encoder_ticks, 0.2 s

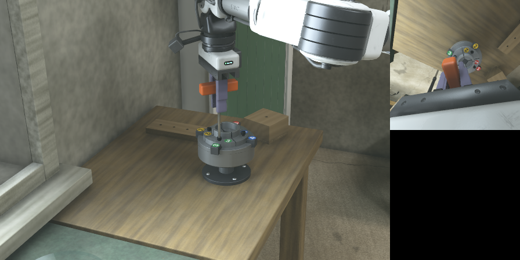R joints -52 104 86 124 77 85 -89, 629 -73 186, 0 1 -100, 30 -95 -1, 19. Torso joints 662. Base. Camera 695 1112 687, -1 -90 -43, -100 3 -3
1451,3232,3032,3458,2919,3020,1038,19,662,0,0,2048

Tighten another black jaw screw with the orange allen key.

1453,3192,3013,3456,2938,3055,1373,0,662,0,0,2048
